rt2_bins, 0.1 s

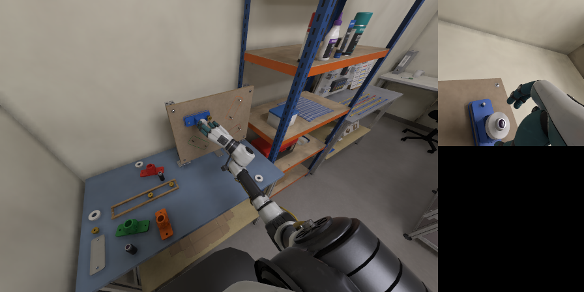R 588 -275 1146, 100 2 0, -1 71 71, 63, tips 15 8 125, 24 85 126, 6 86 125, -10 40 65, -22 40 59. Base. Head -30 42. Camera 65 -46 1544, 64 -37 -67, -50 -87 0

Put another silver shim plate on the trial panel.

0 125 128 128 128 128 128 87 128 128 128 128 128 128 128 128 128 128 128 128 128 128 128 128 128 128 128 128
